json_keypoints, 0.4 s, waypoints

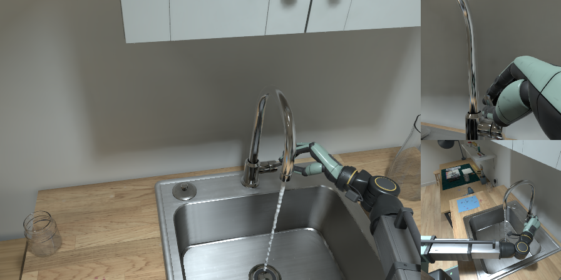R -17 -781 117, 77 -41 -49, 0 -77 64, 4, tips 16 40 123, 22 57 126, 4 60 126, -12 50 122. Camera 340 -130 772, -18 -75 -63, -98 21 3
{"arm": {"points": [-108.9, -731.1, 176.3, -17.0, -771.8, 109.7, -17.0, -789.9, 124.9], "thumb": [15.7, 40.0, 123.2], "index": [21.7, 57.0, 126.0], "middle": [4.4, 60.1, 126.4], "ring": [-12.4, 50.2, 121.9]}}

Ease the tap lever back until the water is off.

{"arm": {"points": [-109.2, -753.7, 193.2, -17.2, -784.4, 121.8, -17.2, -801.6, 132.0], "thumb": [17.3, 55.3, 116.7], "index": [19.8, 40.8, 119.4], "middle": [4.9, 47.0, 121.2], "ring": [-12.4, 51.0, 121.9]}}
